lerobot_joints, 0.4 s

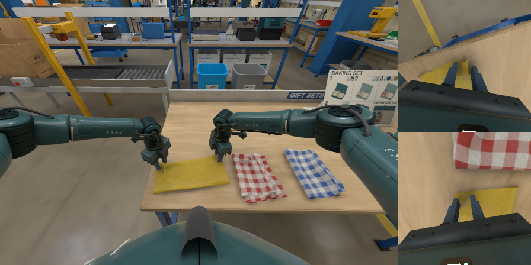R joints 82 17 -109 70 -90 67 -52, 525 -86 25, 0 1 -100, -96 -29 -1, 26. L joints 83 32 -111 86 -94 64 -65, 486 163 23, 0 -1 -100, 86 -52 0, 31. Torso joints 423. Base. Head 0 43. Camera 112 0 556, 73 0 -68, 0 -100 0
{"right_j1.pos": 81.9, "right_j2.pos": 17.0, "right_j3.pos": -109.1, "right_j4.pos": 70.2, "right_j5.pos": -90.2, "right_j6.pos": 66.7, "right_j7.pos": -52.1, "right_grip.pos": 24, "left_j1.pos": 83.5, "left_j2.pos": 32.3, "left_j3.pos": -111.5, "left_j4.pos": 86.3, "left_j5.pos": -93.8, "left_j6.pos": 64.5, "left_j7.pos": -65.3, "left_grip.pos": 28, "t1.pos": 422.9, "forward.pos": 0.0, "left.pos": 0.0, "turn_left.pos": 0.0, "pan.pos": 0.0, "tilt.pos": 42.9}

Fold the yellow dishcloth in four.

{"right_j1.pos": 80.8, "right_j2.pos": 13.7, "right_j3.pos": -107.8, "right_j4.pos": 61.3, "right_j5.pos": -88.3, "right_j6.pos": 67.8, "right_j7.pos": -47.8, "right_grip.pos": 24, "left_j1.pos": 82.5, "left_j2.pos": 27.6, "left_j3.pos": -110.0, "left_j4.pos": 78.9, "left_j5.pos": -91.8, "left_j6.pos": 65.5, "left_j7.pos": -65.3, "left_grip.pos": 29, "t1.pos": 422.9, "forward.pos": 0.0, "left.pos": -0.1, "turn_left.pos": 0.0, "pan.pos": 0.1, "tilt.pos": 42.9}
